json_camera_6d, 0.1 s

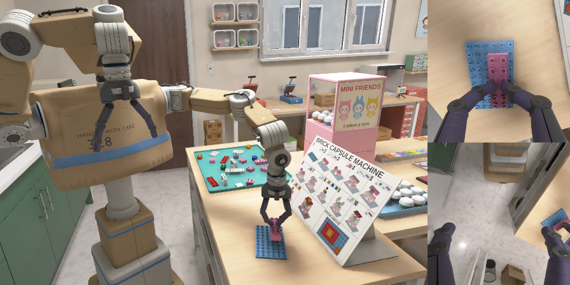R -216 -9 696, 4 94 33, 79 -23 57, 126, tips 0 -74 146, 0 74 147. L 203 262 920, 5 94 33, 99 0 -15, 6, tips 0 10 146, 0 -13 147. Base. Camera 629, -4 -94 -33
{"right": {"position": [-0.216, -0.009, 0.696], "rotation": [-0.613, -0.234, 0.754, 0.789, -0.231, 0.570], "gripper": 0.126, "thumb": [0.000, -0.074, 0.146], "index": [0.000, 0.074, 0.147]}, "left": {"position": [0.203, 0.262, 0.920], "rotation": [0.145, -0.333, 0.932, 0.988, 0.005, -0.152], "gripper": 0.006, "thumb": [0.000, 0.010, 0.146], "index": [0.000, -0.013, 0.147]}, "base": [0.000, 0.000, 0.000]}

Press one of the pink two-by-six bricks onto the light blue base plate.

{"right": {"position": [-0.216, -0.009, 0.696], "rotation": [-0.613, -0.235, 0.754, 0.789, -0.231, 0.570], "gripper": 0.126, "thumb": [0.000, -0.074, 0.146], "index": [0.000, 0.074, 0.147]}, "left": {"position": [0.203, 0.269, 0.923], "rotation": [0.145, -0.333, 0.932, 0.988, 0.004, -0.152], "gripper": 0.000, "thumb": [0.000, 0.003, 0.143], "index": [0.000, -0.001, 0.142]}, "base": [0.000, 0.000, 0.000]}
